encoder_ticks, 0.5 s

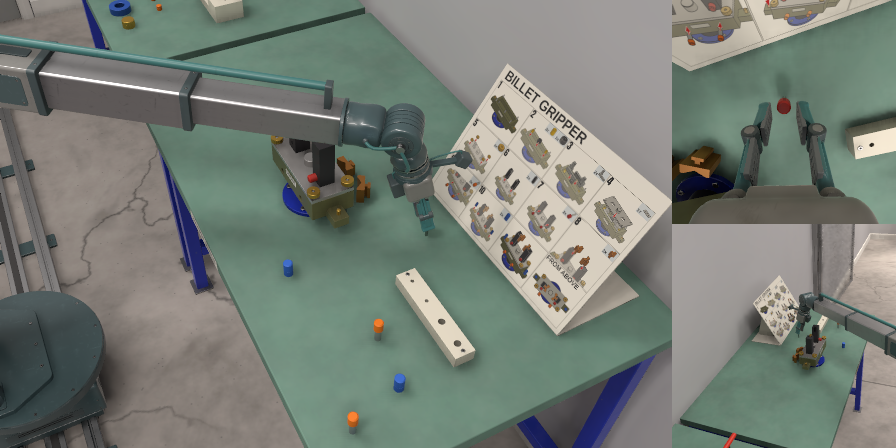R joints 36 87 237 237 6 -73 -23, 856 -569 57, 25 -6 -97, -26 -97 0, 29. Torso joints 678. Base. Camera 273 -1321 1027, 32 61 -73, 89 -46 0
2463,3036,237,237,2116,1217,1789,29,678,0,0,2048

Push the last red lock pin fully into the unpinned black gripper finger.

2463,3034,237,237,2116,1219,1789,8,678,0,0,2048
